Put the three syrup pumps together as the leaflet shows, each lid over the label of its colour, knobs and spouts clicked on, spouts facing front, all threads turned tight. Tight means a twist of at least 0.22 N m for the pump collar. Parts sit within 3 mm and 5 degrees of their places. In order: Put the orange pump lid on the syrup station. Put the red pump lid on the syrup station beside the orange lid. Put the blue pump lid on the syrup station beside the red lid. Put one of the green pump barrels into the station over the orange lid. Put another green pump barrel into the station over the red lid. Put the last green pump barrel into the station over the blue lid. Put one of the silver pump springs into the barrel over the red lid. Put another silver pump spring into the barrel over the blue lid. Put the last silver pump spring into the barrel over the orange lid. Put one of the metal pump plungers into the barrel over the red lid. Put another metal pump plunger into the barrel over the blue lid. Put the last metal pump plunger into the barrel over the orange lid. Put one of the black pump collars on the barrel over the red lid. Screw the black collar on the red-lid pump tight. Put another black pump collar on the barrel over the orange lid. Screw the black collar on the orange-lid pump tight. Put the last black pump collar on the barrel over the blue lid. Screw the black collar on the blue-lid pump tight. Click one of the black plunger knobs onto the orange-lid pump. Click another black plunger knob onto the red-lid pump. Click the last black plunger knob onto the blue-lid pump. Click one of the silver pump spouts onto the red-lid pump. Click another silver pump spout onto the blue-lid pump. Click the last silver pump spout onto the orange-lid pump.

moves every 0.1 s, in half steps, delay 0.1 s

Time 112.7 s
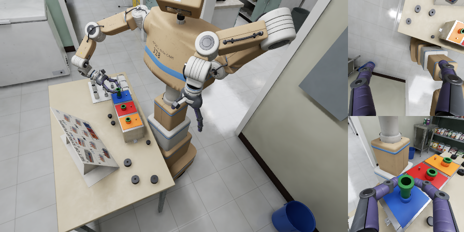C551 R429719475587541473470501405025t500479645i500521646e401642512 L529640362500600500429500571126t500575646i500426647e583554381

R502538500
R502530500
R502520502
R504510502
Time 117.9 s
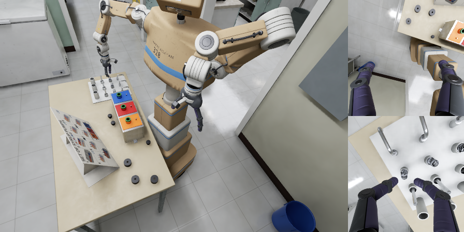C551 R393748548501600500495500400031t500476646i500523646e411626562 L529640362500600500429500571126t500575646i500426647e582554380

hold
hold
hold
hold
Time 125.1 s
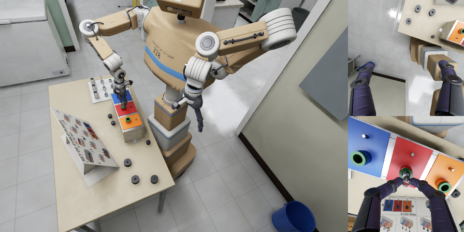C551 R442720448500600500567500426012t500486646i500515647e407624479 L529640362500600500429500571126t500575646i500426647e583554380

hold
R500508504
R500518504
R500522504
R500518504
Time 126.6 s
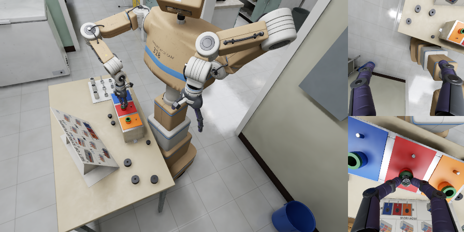C551 R442724448500600500567500426020t500481646i500518647e408627479 L529640362500600500429500571126t500575646i500426647e583554380

Rt500496500i500504500
hold
hold
hold
R495490514
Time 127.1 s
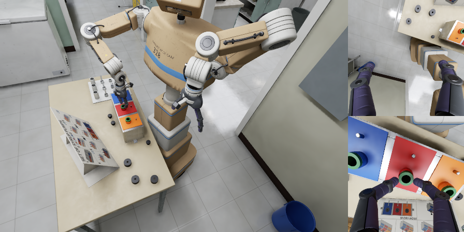C551 R442724448500600500567500426028t500477646i500522647e408627479 L529640362500600500429500571126t500575646i500426647e583554380

R488482527t500499500i500501500
R475478553e471478544
R464478578t500499500e466478566
R457484594e463484588
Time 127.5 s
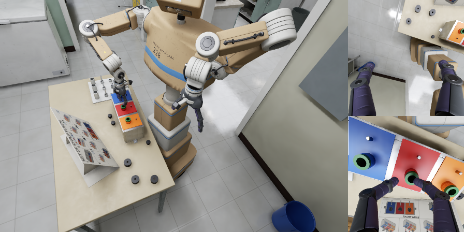C551 R439722453500600500567500426030t500477646i500523647e405625484 L529640362500600500429500571126t500575646i500426647e583554381

R454492598e466488600
R452498601
R452502599
R457514594
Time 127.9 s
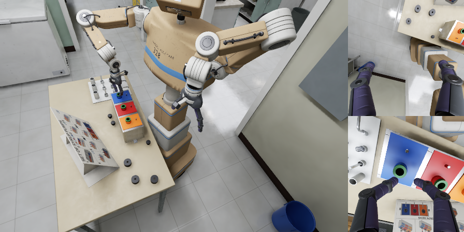C551 R428720475500600499567499426030t500476646i500523647e396622512 L529640362500600500429500571126t500575646i500426647e583554381

R457530594
R461546584
R461556580
R464564576
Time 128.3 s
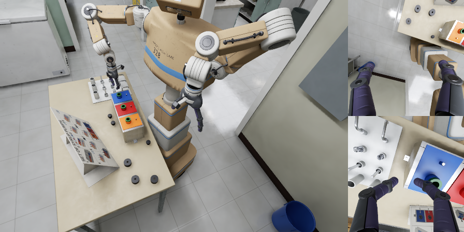C551 R419728494500600500567500426030t500476646i500523647e398625534 L529640362500600500429500571126t500575646i500426647e583554381

R466566574
R470566566e523530549
R475564557e520532533
R484550539
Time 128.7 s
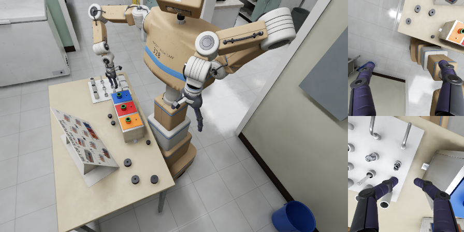C551 R412742508501600500567500426030t500476646i500523647e402631544 L529640362500600500429500571126t500575646i500426647e583554380

R491532522
R498514506
hold
hold
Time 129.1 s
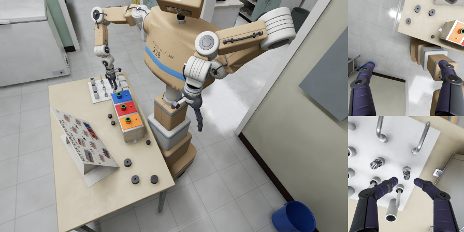C551 R409748512500600500567500426030t500476646i500523647e403633545 L529640362500600500429500571126t500575646i500426647e582554380

hold
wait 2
R504496498
hold
hold
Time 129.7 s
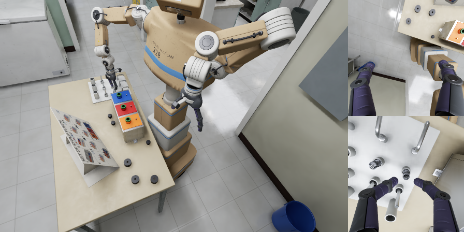C551 R410748512500600500567500426030t500476646i500523647e403633545 L529640362500600500429500571126t500575646i500426647e582554380

R502498500
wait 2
R502506500
R500514500
R500522500
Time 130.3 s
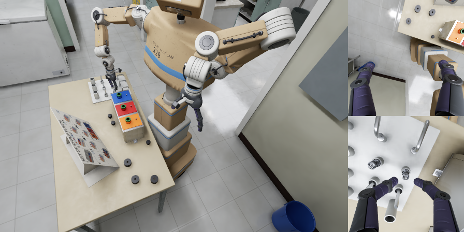C551 R410750512500600500567500426030t500476646i500523647e403633544 L529640362500600500429500571126t500575646i500426647e582554380

R502526500t500505500i500495500
R502524500
R502516500t500505500i500495500
R502506500t500505500i500495500
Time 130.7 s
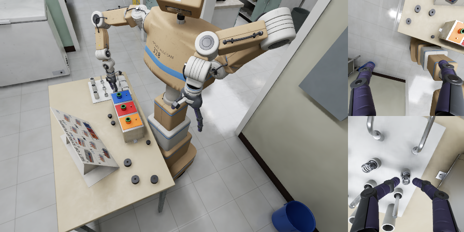C551 R409755512500600500567500426022t500481646i500519647e403637541 L529640362500600500429500571126t500575646i500426647e582554380

Rt500505500i500495500
R502498500t500505500i500495500
Rt500505500i500494500
Rt500503499i500495498
Rt500506497i500491496
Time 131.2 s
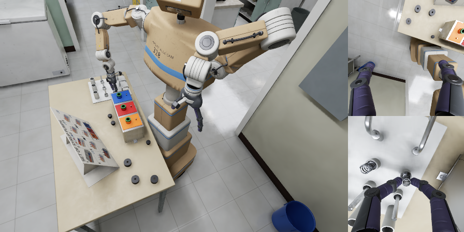C551 R410756512500600500567500426014t500485647i500516648e403638541 L529640362500600500429500571126t500575646i500426647e582554380

Rt500509496i500486494
Rt500509496
R502494500
R502480500
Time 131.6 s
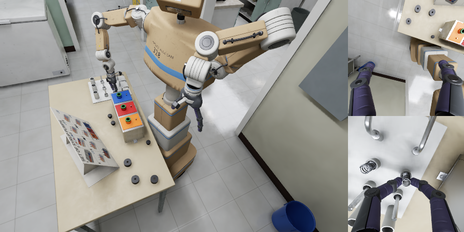C551 R410756512500600500567500426012t500486646i500515647e403638541 L529640362500600500429500571126t500575646i500426647e582554380

R502462496
R509436486500496500500
R518416473500492500500
R527408453502488500500
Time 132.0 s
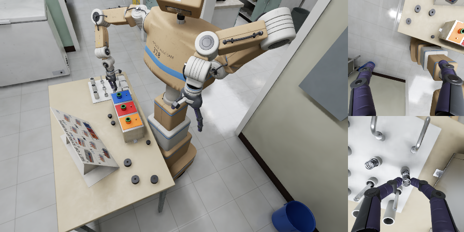C551 R410749511500600500568500426012t500486646i500515647e403634544 L529640362500600500429500571126t500575646i500426647e582554380

R533410440502486500500
R538414432502484500500e475474445
R540416430500482500500
R542418426500482500500
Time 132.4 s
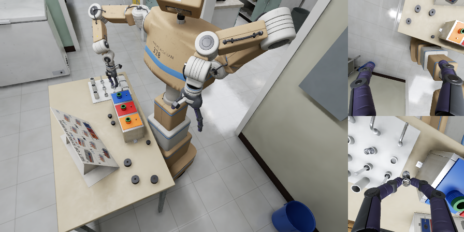C551 R416730499500600500574500433012t500486646i500515647e400628540 L529640362500600500429500571126t500575646i500426647e582554380

R544428426502484500500
R546440422502484500500
R544456422502488498500e495470382
R535482440502492498500e501474402
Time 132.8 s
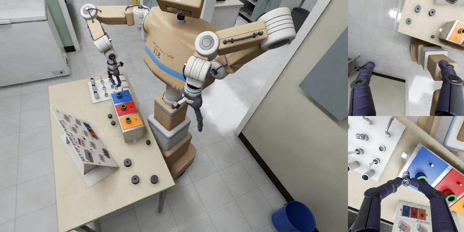C551 R426715482499600500583501444012t500486646i500515647e396621515 L529640362500600500429500571126t500575646i500426647e582554381

R522502461e506490436
R511506485
hold
hold
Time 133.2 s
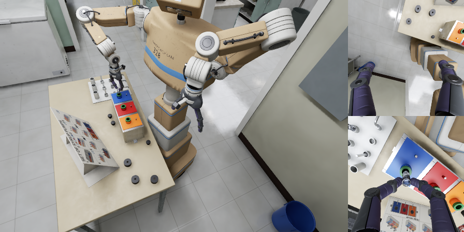C551 R430714474500600501584501446012t500486646i500515647e397620506 L529640362500600500429500571126t500575646i500426647e583554380

R502498502
R502500502
R500508502
R498514504
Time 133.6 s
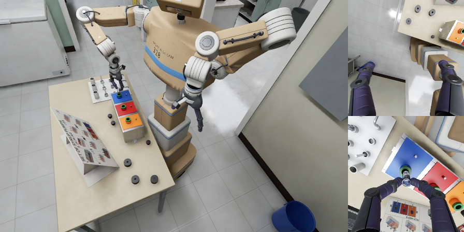C551 R430715474500600501584500446012t500486646i500515647e397620506 L529640362500600500429500571126t500575646i500426647e583554380

R500514504
R500512502
R502510502
R502508502
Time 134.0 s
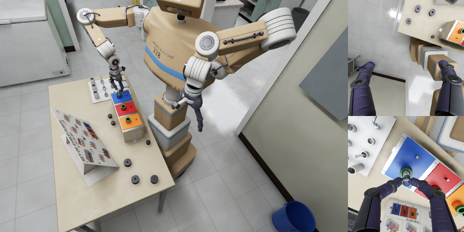C551 R429718475500600501584500446012t500486646i500515647e397623507 L529640362500600500429500571126t500575646i500426647e583554380

R502504500
hold
hold
hold
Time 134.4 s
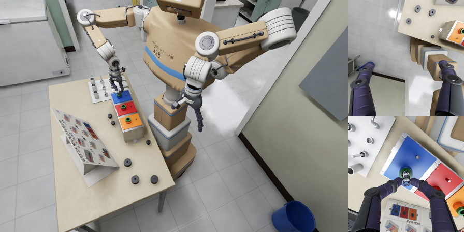C551 R430719474500600501584500446012t500486646i500515647e397623507 L529640362500600500429500571126t500575646i500426647e583554380

hold
hold
R500498504
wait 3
R502508502
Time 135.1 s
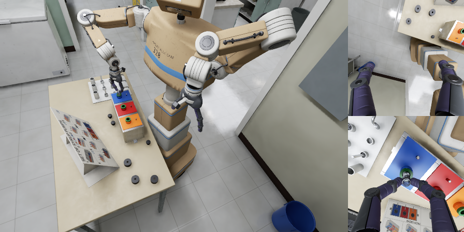C551 R429719475500600501584500446012t500486646i500515647e397623507 L529640362500600500429500571126t500575646i500426647e583554380

R502520502
R502524502
R500518500
R500510502
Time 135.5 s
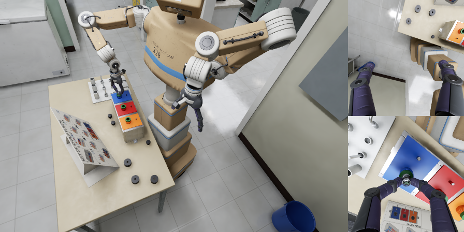C551 R429724475500600501584500446012t500486646i500515647e397626507 L529640362500600500429500571126t500575646i500426647e583554380

hold
R502498502
hold
Rt500507498i500489496
Rt500502499i500496499
R502496500t500499500i500501500
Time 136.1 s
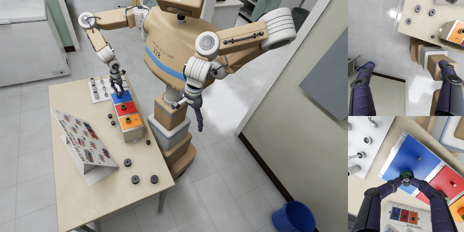C551 R429725475500600501584500446012t500486646i500515647e397627507 L529640362500600500429500571126t500575646i500426647e583554380

Rt500497500i500503500
R502496502t500495500i500505500
Rt500493500i500507500
Ri500505500
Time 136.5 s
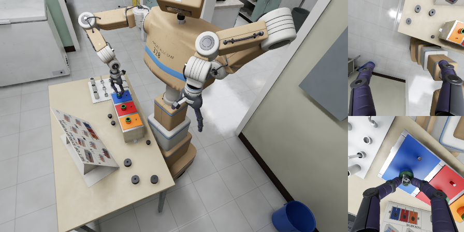C551 R429724475500600501584500446020t500481646i500518647e397627507 L529640362500600500429500571126t500575646i500426647e583554380

Rt500497500
hold
hold
hold
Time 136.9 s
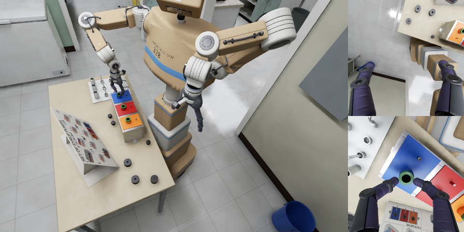C551 R429724475500600501584500446028t500477646i500522647e397627507 L529640362500600500429500571126t500575646i500426647e583554380

hold
hold
hold
hold
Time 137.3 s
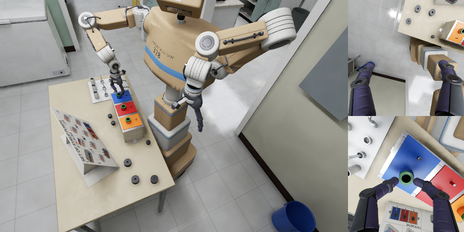C551 R429724475500600501584500446028t500477646i500522647e397627507 L529640362500600500429500571126t500575646i500426647e583554380

R497490512
R490484528t500499500i500501500
R477484551
R466492570
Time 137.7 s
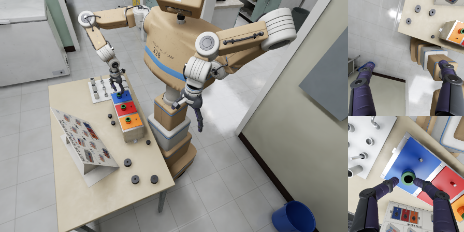C551 R428722478500600501584500446029t500477646i500523647e396625514 L529640362500600500429500571126t500575646i500426647e583554380

R461510584
R461530586
R459542588e521506597
R457544588e525502592
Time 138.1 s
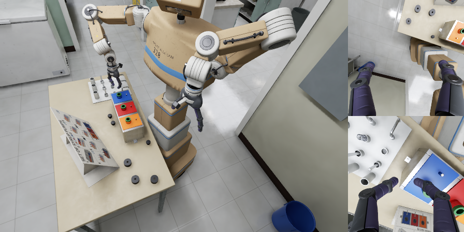C551 R419726495500600501584500446030t500476646i500523647e399625536 L529640362500600500429500571126t500575646i500426647e583554380

R459544586498500502500e531504586
R461542584e534506576
R461542584
R459544584
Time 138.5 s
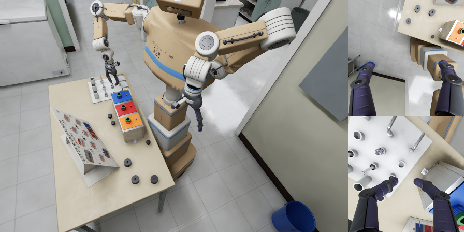C551 R410736513500600500584500445030t500476646i500523647e405626552 L529640362500600500429500571126t500575646i500426647e582554380

R464544578
R468542568
R479536549
R491526526
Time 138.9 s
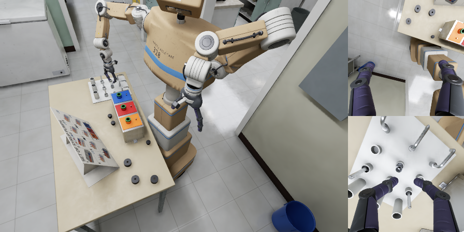C551 R403745527500600500584500445030t500476646i500523647e407627556 L529640362500600500429500571126t500575646i500426647e582554380

R497512510
hold
hold
hold
hold
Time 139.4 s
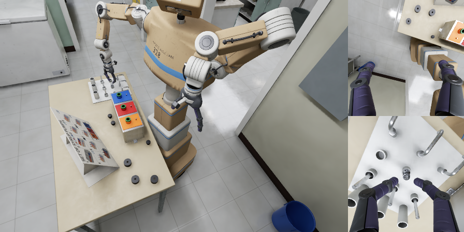C551 R401749531500600500584500445030t500476646i500523647e407629555 L529640362500600500429500571126t500575646i500426647e582554380

hold
R504496498
hold
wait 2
R502506498
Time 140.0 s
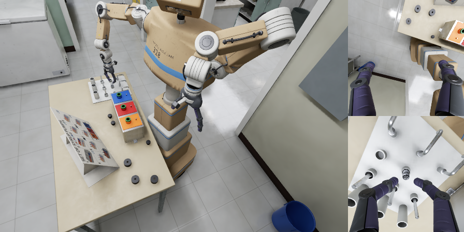C551 R401749530500600500584500445030t500476646i500523647e407628555 L529640362500600500429500571126t500575646i500426647e582554380

R502514498
R502522498
R502526498t500506500i500494500
R502522500
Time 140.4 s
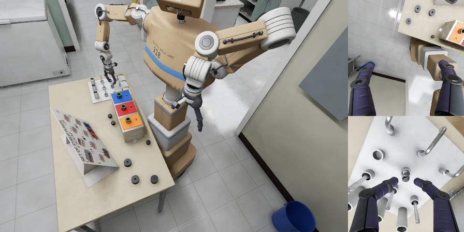C551 R401753530500600500584500445029t500477646i500523647e406632552 L529640362500600500429500571126t500575646i500426647e582554380

R502516500
Rt500506500i500494500
Rt500505500i500494500
Rt500506500i500494500
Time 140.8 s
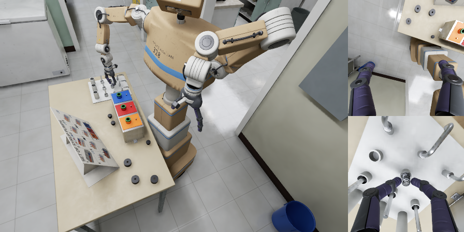C551 R401756530500600500584500445016t500484646i500517647e406634551 L529640362500600500429500571126t500575646i500426647e582554380

Rt500502499i500496498
R502498500t500505497i500491496
Rt500508496i500486494
Rt500509496
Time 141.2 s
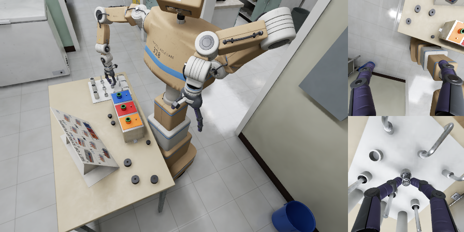C551 R401756530500600500584500445013t500485646i500515647e406634551 L529640362500600500429500571126t500575646i500426647e582554380

Rt500509497
R502494500
R502480498
R504462494
R511442483500498500500
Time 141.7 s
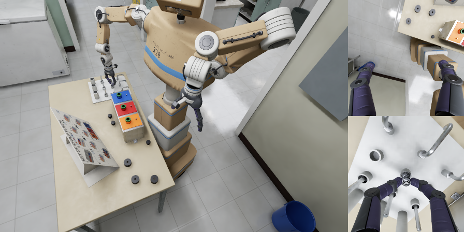C551 R401755530500600500584500445013t500485646i500515647e406633551 L529640362500600500429500571126t500575646i500426647e582554380

R520428465500496500500
R531426442500496500500
R539430420500496500500
R543434410500494498500
